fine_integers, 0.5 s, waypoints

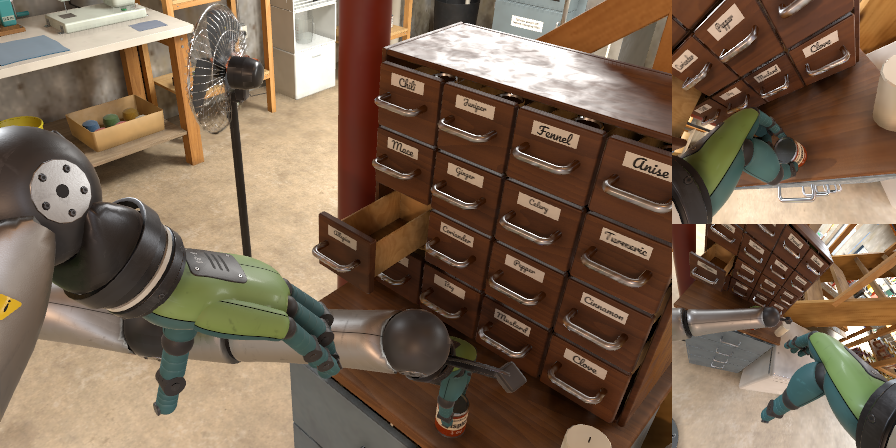R 533 0 365, 0 0 -100, 88 47 0, 96, tips 15 -12 123, 21 106 124, 4 106 125, -13 107 122, -28 104 102. L 772 224 50, 7 -5 -100, -48 -87 1, 23, tips 15 -20 124, 15 -71 125, 6 -44 66, -9 -40 59, -21 -40 54. Camera 603 -321 720, 1 83 -56, 100 -1 0
53303,-1,36475,-16224,-26896,-2,9600,1493,-1201,12307,2112,10563,12425,394,10631,12533,-1255,10666,12163,-2816,10434,10224,77172,22431,5015,30132,-7777,1177,2305,1491,-1953,12441,1528,-7147,12527,626,-4368,6624,-948,-4007,5892,-2116,-3984,5352

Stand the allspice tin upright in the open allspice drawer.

53285,7,36474,-16221,-26898,1,9600,1492,-1200,12307,2113,10562,12425,393,10631,12533,-1256,10666,12164,-2816,10434,10224,75080,26072,14912,30484,-6443,1263,831,1601,-3695,12116,1726,-5457,12127,627,-4471,6227,-1044,-4176,5670,-2137,-4157,5126
